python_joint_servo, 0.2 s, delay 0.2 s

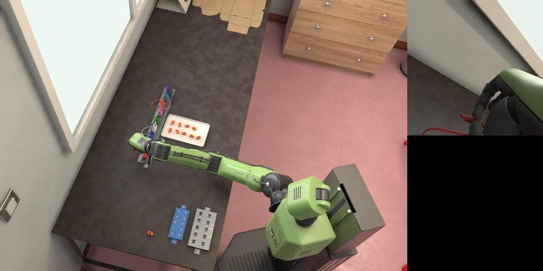R joints 38 44 89 -90 30, 574 -557 103, 6 -33 -94, 64 -71 29, 0, tips 18 38 105, 20 56 107, 7 45 62, -10 43 56. Torso joints 495. Base. Camera 614 374 1669, -19 -50 -84, -97 24 7
arm.servo_j([0.665, 0.763, 1.556, -1.566, 0.522])
arm.gripper.move(0.000)
arm.move_thumb(0.018, 0.038, 0.105)
arm.move_index(0.020, 0.056, 0.107)
arm.move_middle(0.007, 0.045, 0.062)
arm.move_ring(-0.010, 0.043, 0.056)
torso.move(0.495)
base.move(0.000, 0.000, 0.000)

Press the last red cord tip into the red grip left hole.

arm.servo_j([0.376, 0.990, 1.845, -1.584, 0.558])
arm.move_thumb(0.020, 0.051, 0.098)
arm.move_index(0.022, 0.043, 0.098)
arm.move_middle(0.007, 0.044, 0.063)
arm.move_ring(-0.010, 0.042, 0.056)
